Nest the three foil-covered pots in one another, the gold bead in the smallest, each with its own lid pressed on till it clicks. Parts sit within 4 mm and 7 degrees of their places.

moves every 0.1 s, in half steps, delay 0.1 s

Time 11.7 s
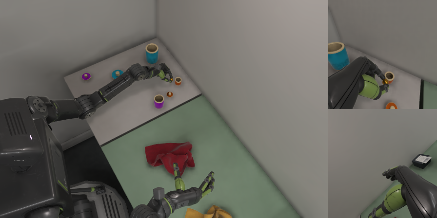C559 R528727327522533592597505475096t515488623i521606624m504606625r487607622l472604602e479758231 L516812481563576483476499403003t516465624i516439625m507455562r490457556l478458551e416791424

L502502502
hold
hold
hold
hold
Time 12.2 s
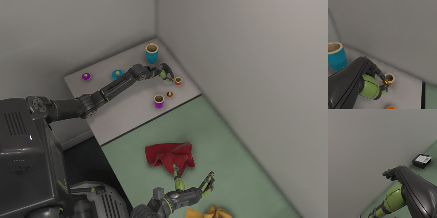C559 R528727327522533592597505475096t515488623i521606624m504606625r487607622l472604602e479758231 L516813481564576485477500403003t516465624i516439625m507455562r490457556l478458551e417791423

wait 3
L515502509
L535506519
L537510519
L525516514
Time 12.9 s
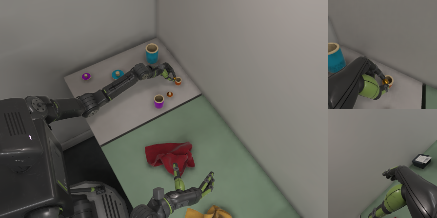C559 R528727327522533592597505475096t515488623i521606624m504606625r487607622l472604602e479758231 L521814484564576484476500403003t516465624i516439625m507455562r490457556l478458551e423787425

L512514505
L502508500
L496504500
hold
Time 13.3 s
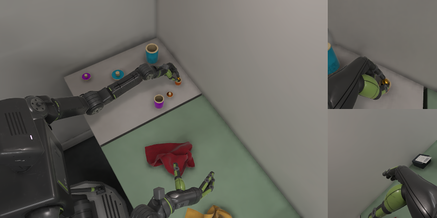C559 R528727327522533592597505475096t515488623i521606624m504606625r487607622l472604602e479758231 L524818485564576484476500403003t516465624i516439625m507455562r490457556l478458551e424785425

hold
hold
Lt500494498i501506498
Lt500501500i500501500
Lt500502500i500498500
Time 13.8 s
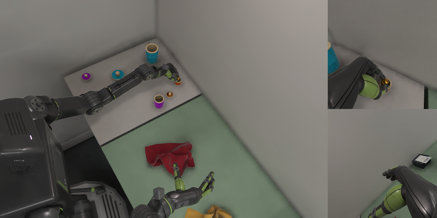C559 R528727327522533592597505475096t515488623i521606624m504606625r487607622l472604602e479758231 L524818485564576485477500403004t516466624i516438625m507455562r490457556l478458551e424785425

Lt500503500i500496500
hold
Lt500503500m500500502r500501501l500501501
Lt500503500m500501506r500501502
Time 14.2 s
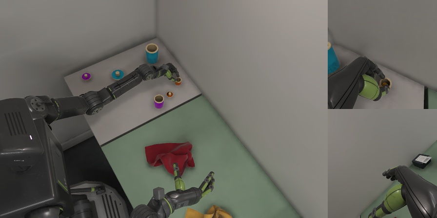C559 R528727327522533592597505475096t515488623i521606624m504606625r487607622l472604602e479758231 L524818485564576485477500403009t515469624i516435625m507455562r490457556l478458551e424785425

Lt500503500r500502506l501502505
L498496498r500501504l501501503
L498492498m500502504r500501507l501502504
L498486500m500501504l501501504
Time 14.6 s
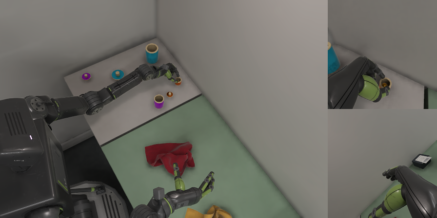C559 R528727327522533592597505475096t515488623i521606624m504606625r487607622l472604602e479758231 L524818485564576485477500403012t515472624i516434625m507456568r490459561l478460555e424785425

L498478500m500501504r500501503
L498468500r500500502
L498462500m500499502l500500501
L498468500
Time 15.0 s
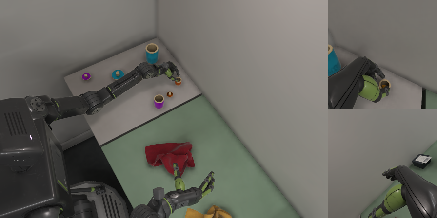C559 R528727327522533592597505475096t515488623i521606624m504606625r487607622l472604602e479758231 L524813485564576485477500403011t515472624i516434625m507458573r490460566l479461559e424785425

hold
hold
hold
L487496483500504500500t500499500
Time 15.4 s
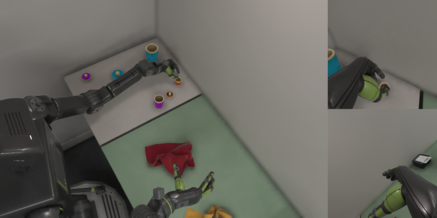C559 R528727327522533592597505475096t515488623i521606624m504606625r487607622l472604602e479758231 L524810485564576485477500403012t515472624i516434625m507457574r490460566l478461559e425785425

L475498466500510500500t500495499i500504499m499500499r500500499l500499499
L469510459500520498500t500499500i499500500m499500501r501500500l500499500
L471520461498530496500t500496499i500504499m500500499r500500499
L475530468498532496500t500499501i500502501m500500501r500500501
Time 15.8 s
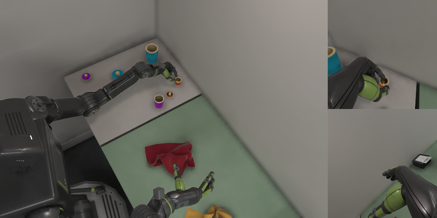C559 R528727327522533592597505475096t515488623i521606624m504606625r487607622l472604602e479758231 L519811478562575478466500406009t515470624i515435625m506457574r490460566l478461559e416791425

L482530478498526498500t500498500i500502500r499500500
L489522487498516500500t500500501i500500501
hold
hold
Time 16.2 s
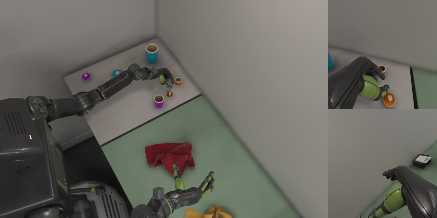C559 R528727327522533592597505475096t515488623i521606624m504606625r487607622l472604602e479758231 L516817473558574467451500413006t515468624i516437625m506457574r489460566l478461559e412791427

Lr501500500
hold
hold
hold
L498496500
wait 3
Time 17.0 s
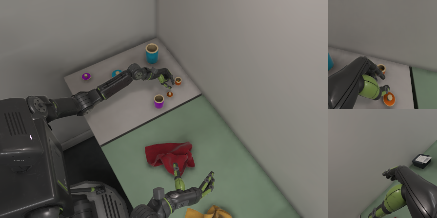C559 R528727327522533592597505475096t515488623i521606624m504606625r487607622l472604602e479758231 L516817474558574467451499413007t515469625i516437626m506457574r490460566l478460559e412791427

L492500479e484510497
L483506458
L483514460
L490520471
